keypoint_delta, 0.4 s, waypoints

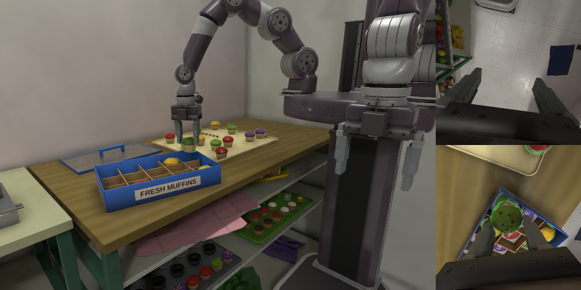R -108 243 898, 1 100 0, 96 -1 -27, 52. L 269 185 436, 0 100 0, 72 0 -69, 94. Base. Camera 358, 0 28 96, 100 2 0

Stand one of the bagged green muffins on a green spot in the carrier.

R495504499502499498494500502 L500500500 B500500500
